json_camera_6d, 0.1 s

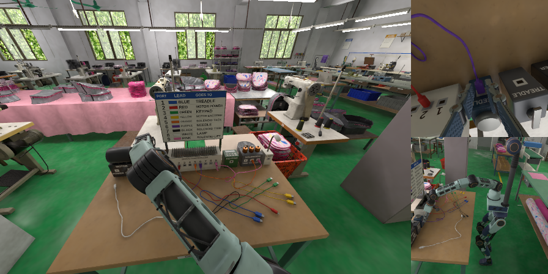R -306 197 881, -4 63 77, -99 5 -10, 26. Base. Head -6 32. Camera 723, 0 -85 -53
{"arm": {"position": [-0.306, 0.197, 0.881], "rotation": [0.102, 0.772, -0.627, -0.994, 0.054, -0.096], "gripper": 0.026}, "base": [0.000, 0.000, 0.000], "head": [-0.102, 0.563]}

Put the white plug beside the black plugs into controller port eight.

{"arm": {"position": [-0.301, 0.181, 0.847], "rotation": [0.077, 0.773, -0.629, -0.996, 0.040, -0.074], "gripper": 0.030}, "base": [0.000, 0.000, 0.000], "head": [-0.101, 0.561]}
